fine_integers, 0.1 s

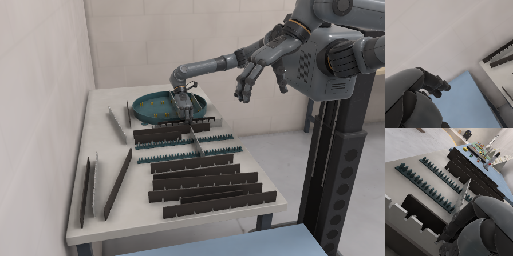R 487 -317 47, 0 9 -100, -3 100 9, 0, tips 17 40 123, 24 55 124, 6 54 124, -13 41 59. L 469 415 454, 0 1 -100, -100 -9 -1, 96, tips 17 13 122, 29 -106 123, 6 -107 125, -18 -107 121. Base. Camera 812 1111 725, -21 -87 -44, -97 24 0
48711,-31659,4729,-428,31370,1354,0,1660,4026,12308,2420,5496,12436,560,5439,12437,-1332,4078,5892,46884,41486,45429,-23110,21165,7,9600,1687,1264,12196,2906,-10599,12349,560,-10691,12459,-1799,-10702,12099,0,0,0

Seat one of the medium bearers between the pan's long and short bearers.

48724,-31660,5416,-417,31366,1355,0,2074,6633,11066,2319,4085,11837,560,4135,11736,-1326,4146,5742,46874,41490,45431,-23110,21166,4,9600,1684,1264,12196,2906,-10599,12349,560,-10691,12459,-1799,-10702,12099,2,-3,1
